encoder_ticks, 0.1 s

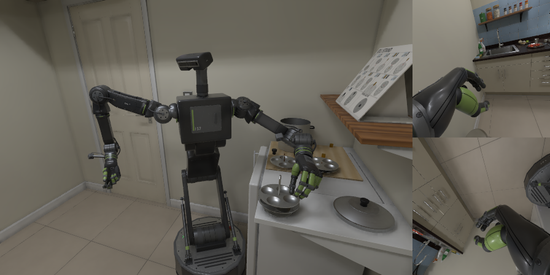R joints 13 116 -106 117 -100 -55 -1, 199 -523 932, 100 7 3, 2 2 -100, 17, tips 14 31 124, 24 63 125, 6 63 125, -10 41 66, -21 39 60. L joints 47 46 -37 96 58 -43 32, 620 195 1038, 31 -49 -81, -92 6 -39, 31, tips 15 -24 124, 23 -70 126, 6 -70 125, -10 -40 66, -21 -39 60. Torso joints 450. Base. Camera 1141 -188 1450, -93 16 -34, 19 98 -4
2199,3369,844,3379,905,1420,2034,17,14,31,124,24,63,125,6,63,125,-10,41,66,-21,39,60,2578,2574,1625,3136,2708,1554,2417,31,15,-24,124,23,-70,126,6,-70,125,-10,-40,66,-21,-39,60,450,0,0,2048

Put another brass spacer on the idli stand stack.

2199,3369,844,3379,905,1420,2033,17,14,31,124,24,63,125,6,63,125,-10,40,65,-22,39,60,2484,2579,1698,3129,2529,1621,2556,31,15,-24,124,23,-69,126,6,-70,125,-10,-40,66,-22,-39,59,450,0,0,2048
